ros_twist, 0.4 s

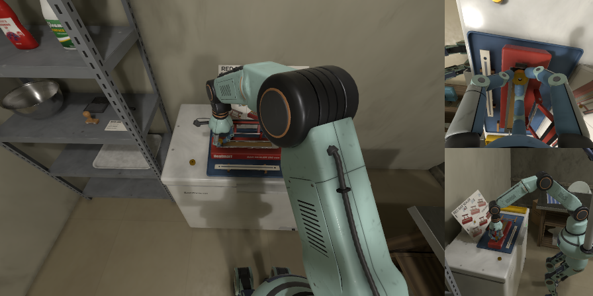R 534 217 93, 0 0 -100, 92 -39 0, 20, tips 0 -18 146, 20 8 147, -13 9 146. Base. Head 0 52. Camera 47 209 665, 62 0 -79, 0 -100 0

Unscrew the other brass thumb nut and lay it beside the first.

twist: {linear: {x: -0.001, y: -0.001, z: 0.000}, angular: {x: -0.01, y: 0.00, z: 2.01}}
gripper: {position: 0.006}
thumb: {thumb_x: 0.000, thumb_y: 0.000, thumb_z: 0.003}
index: {index_x: 0.000, index_y: 0.000, index_z: 0.000}
middle: {middle_x: 0.000, middle_y: 0.000, middle_z: 0.003}
cmd_vel: {linear: {x: 0.000, y: 0.000}, angular: {z: 0.000}}
head: {pan: 0.00, tilt: 0.00}
